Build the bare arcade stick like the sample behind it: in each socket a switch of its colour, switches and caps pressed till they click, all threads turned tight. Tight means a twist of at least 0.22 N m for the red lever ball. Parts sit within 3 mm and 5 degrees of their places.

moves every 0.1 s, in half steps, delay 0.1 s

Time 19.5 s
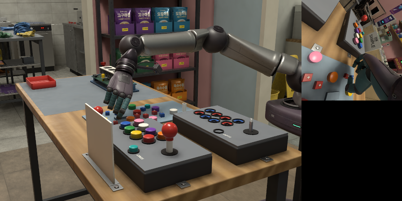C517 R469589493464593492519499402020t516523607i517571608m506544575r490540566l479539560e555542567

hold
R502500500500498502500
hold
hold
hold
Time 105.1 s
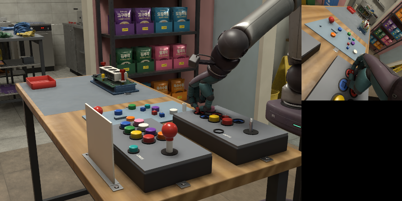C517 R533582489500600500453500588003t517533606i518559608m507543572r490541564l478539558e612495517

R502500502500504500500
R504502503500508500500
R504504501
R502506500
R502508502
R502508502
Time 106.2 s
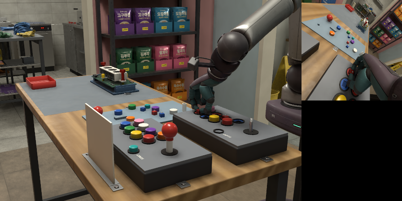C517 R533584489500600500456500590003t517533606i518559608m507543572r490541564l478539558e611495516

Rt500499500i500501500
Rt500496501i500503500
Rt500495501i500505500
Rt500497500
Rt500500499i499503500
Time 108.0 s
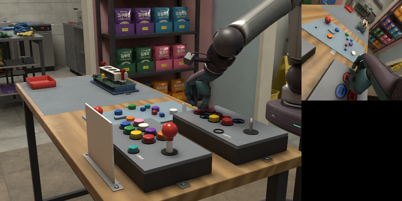C517 R531582492500600500456500590009t517530606i518565608m507543574r490541565l478539559e611495517

R501538504
R501536506
Rt501497504
Rt501496506
R499530510t501495508
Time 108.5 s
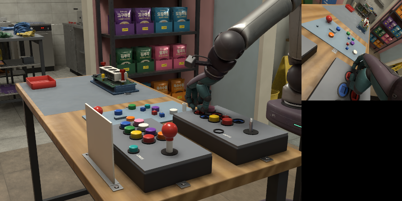C517 R531584491499600498455502589007t517532600i518564608m507543574r490541565l478539559e611495517

Rt501495509
Rt501494510
R496512514504500499500t501484510i499510500
R493484519504498499500t501482510
R477472535504488499500t501483509
R455474560504474501500t500487505
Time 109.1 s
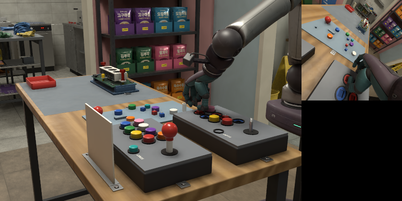C517 R530582494500600499454501589025t517519609i517574608m507543574r490541565l478539559e611494519

R433486585504462501500t500492501
R422500604502456502500t500503497
R417512609500454500500t500507496
R417518609500454502500t499507497
R415522609500454502500t499504498
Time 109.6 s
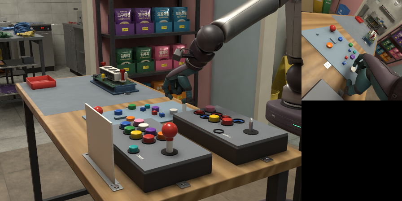C517 R514582513501600500430500571026t517518607i517574608m507543574r490541565l478539559e609492527

R417526609500454502500
R420528604500454502500
R427528597500454502500
R438528580500454502500
R450528564500454502500
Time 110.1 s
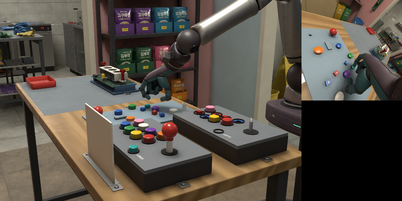C517 R498588533501600500411500545024t516520606i517574608m507543574r490541565l478539559e601493536

R467522546500462502500
R482512528500476502500
hold
hold
hold
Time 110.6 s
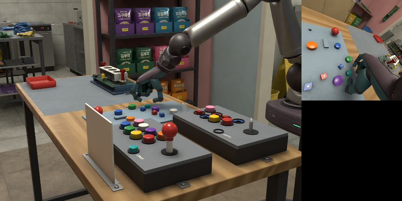C517 R494591539500600500404500529024t516520606i517574608m507543574r490541565l478539559e597493542

R502500500
hold
hold
hold
hold
R502500500
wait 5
R502512502t501510500i501489500
R500524502
R500528502i500495500
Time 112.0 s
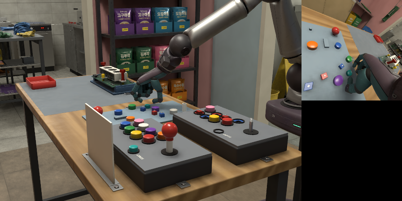C517 R494592539500600500404500529013t517527607i517566608m507543574r490541565l478539559e596494541

R500520500t500502500i500499499
R502510500t500496499i501497498m500500499l501500500
Rt500498500i500497500m500501500l501500501
Rt500502500
Rm500500501
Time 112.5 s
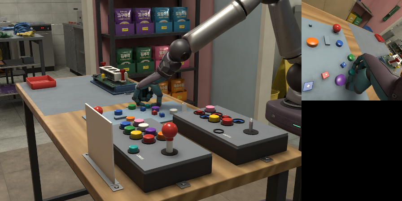C517 R494595539500600500404500529011t517528606i518563608m507544574r490541566l479539560e595495540

Rt500501499i500498499
Rt501503498i501496498m500500498r500500499l500500498
R502496500t501505498i501493497m500500497r500500497
R502490500m500500497l501500497
R507476491m500500497r500500497e512492512
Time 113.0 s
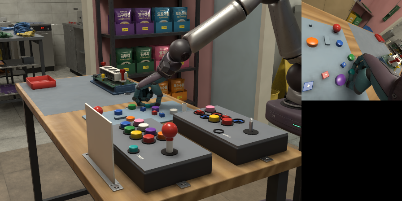C517 R494595539500600500404500529007t518531606i518561607m507544571r491541563l479539558e595495540

R516458472500498500500t500503499i501496499m500500497r500500497l501500497e525486508
R530450446t500502499i501497499m500500497
R545452416500496500500t500500499m500500497r499500497l500500498
R556462393500494500500t500499500i500498499r499501499l499501499
R563468384m499500500
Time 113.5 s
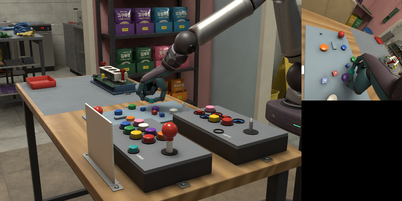C517 R500587527500600500404500527007t518531606i518561608m507544567r490540559l479540554e603491539

R566472380500496500500m500500502r500501502l500500501
R566472380500496500500i500499500m500500503l501500502
R566474378500494500500t499500500m500500503r500500503l501499502
R566474378m500500503r500499502l500500502
R566476378498494498500r500499502
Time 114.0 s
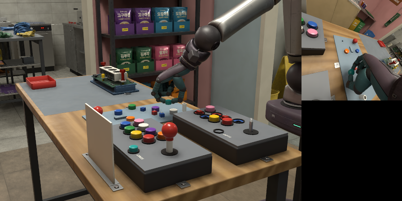C517 R513581502499600501403499524008t517530607i518562608m506543570r490541563l479540557e611489534

R566480378l500500501
R564484378498496500500m500500501r500500501
R566488378500496500500r500500501l501500501
R566494378500494500500m500500501
R566500380
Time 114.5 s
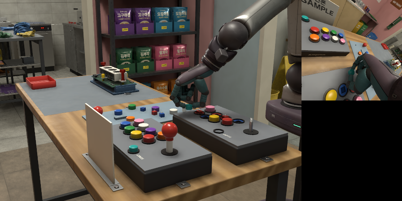C517 R526578476500600500402500521008t517530607i518562608m506543572r490540564l479540558e614490527

R563508384500494500500
R558514393
R549518410500494500500e490520458
R539520429
R527518451498496500500t500499500m500500501
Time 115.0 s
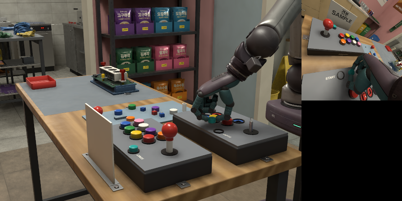C517 R538581454500600500401500517008t517530607i518562608m506543572r490540564l479540558e613494518

R516510474
hold
hold
hold
hold
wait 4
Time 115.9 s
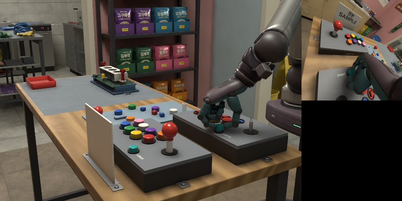C517 R539583451500600500401500516009t517529607i518561608m507543573r490540564l479540558e613494516

R499496504
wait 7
R502502502
R502504502
R502508502
R502508502
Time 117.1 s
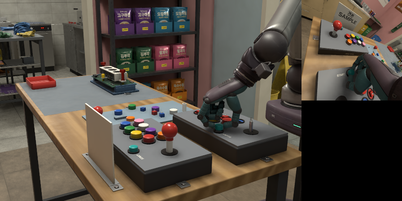C517 R539583451500600500401500516009t517529607i518561608m507543573r490540564l479540558e613495516

hold
hold
hold
hold
hold
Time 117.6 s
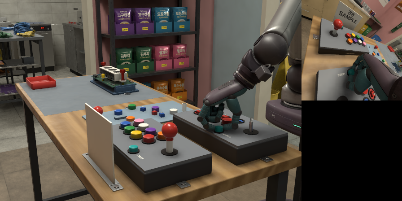C517 R539584451500600500401500516009t517529607i518561608m507543573r490540564l479540558e613495516

Ri500499500
Rt500498500i500502500
Rt499495501i499505500
Rt499495500
Rt500499500i499505500
Rr500500501l500500501
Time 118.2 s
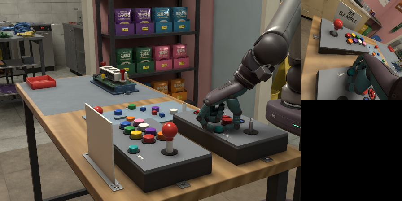C517 R539584451500600500401500516016t516524607i517567608m506543573r490540564l479540558e613495516

Rm500500501
Rr500500501l500499501
Rr500500501
R500490502
R497476504
R489470505
R475474506
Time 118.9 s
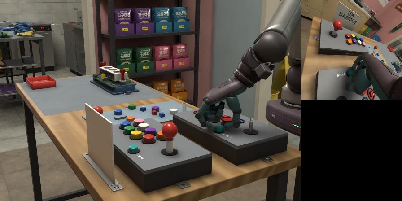C517 R539581451500600500401500516015t517525607i517568608m506543574r490540566l479539559e613494517

R469488506
R475502504
R485512504
R495522503
R500530502
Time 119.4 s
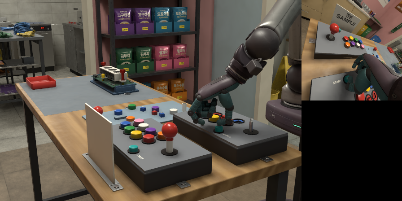C517 R534581451500600500401500516015t517525606i517568608m506543574r490540566l479539559e611495516

R504538503
R502540502t501499501
hold
R499534504t502497505
Rt503496506
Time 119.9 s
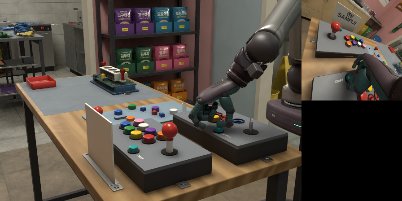C517 R535583451500600499401501516013t515528601i517568608m506543574r490540566l479539559e611496515

Rt503495507
Rt504495508
R497526506t504491508i500503499
R495502509504498501500t504490509
R489476519504494501500t504490509i500502500
R475470549502482502500t503491507
R458472581500472502500
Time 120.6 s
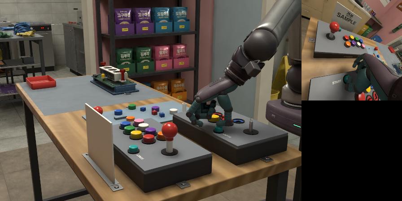C517 R533581453501600500401501514021t520521609i517571607m506543574r490540566l479539559e611495518

R442480609499464504500t498499500
R436490618500460502500t497504497
R434500618500458502500t497505496
R434504618500458502500t499504497
R434508618500460502500
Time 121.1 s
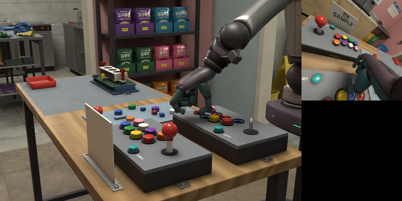C517 R522579474500600500401500488021t517521607i517571608m506543574r490540566l479539559e610490533

R434510618500460500500t500501499
R434514618500458500500
R434518620500458500500
R434520620500458502500e436522606
R434522620498458502500e433532616
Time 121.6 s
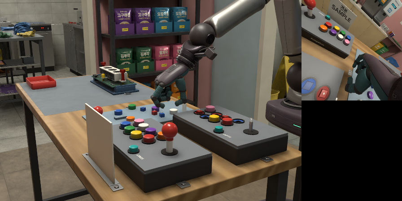C517 R508582498501600500409501460020t517523606i517571608m506543574r490540566l479539559e601491550

R434522618498458502500e432544621
R435524616500458502500
R440524607500458502500
R448524595500458500500
R458524579500458500500
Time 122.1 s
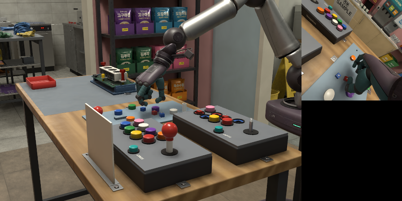C517 R495587520500600500425500434020t517523606i517571608m506543574r490540566l479539559e588502573

R469522562500462500500
R480516540500472502500
hold
hold
hold
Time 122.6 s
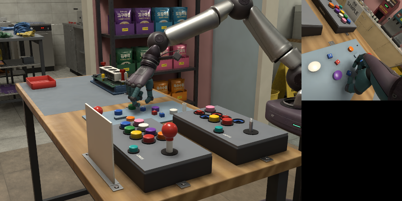C517 R489591530500600500440500420020t517523606i517571608m506543574r490540566l479539559e582510582

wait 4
R502498498
R503498496
hold
R505500497
hold
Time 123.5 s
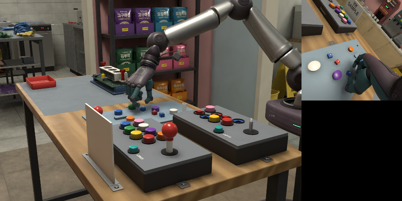C517 R489591530500600500440500420020t517523606i517571608m506543574r490540566l479539559e582509582

hold
hold
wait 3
R500510502500502500500t500511500i501489500
R500522502t500502500i500498499r500500499
R500526502t500502500i500497500r499500500
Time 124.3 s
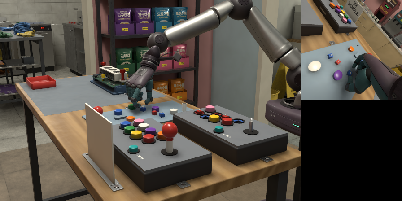C517 R489592530500600500440500420011t517528606i517565608m506543574r490540566l479539559e582510582

R500520500500502500500t500502501i500499500r499500500
Rt500500499i501495499m500500499r500500499l500501499
Rt501501500i501496500m499500500r501500500l500501500
Rt501503500i501496500
Ri500497501m500500501r500500501l500500501
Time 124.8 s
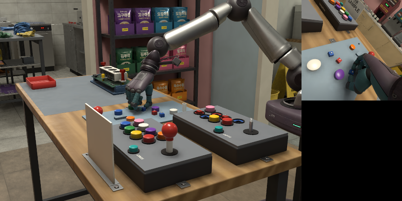C517 R489595530500600500439500421009t518529606i518562608m506543574r490540566l478540559e581511582

Rt500504500
Rt500501500i500499500
R502496500t500501499i500497499m500500499r500500499l501500499
R502488500t500499499i500499499m500501500r500500499l501500500
R509476493500502500500t500502498i500496498m500500498r500500498l501500498
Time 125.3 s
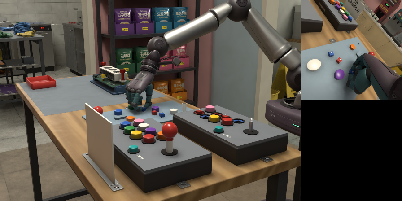C517 R489595530500600500439500421004t518532606i518559608m506543574r490540565l479539559e581511582

R521462479500506500500m500500497r500500497l500500497
R541454457500512500500
R562454434500516500500t500502500m500500497r500500497l500500498
R577458418500518500500m500500497r500500497l500500498
R584464411500518500500m500500497r500501498l500501498
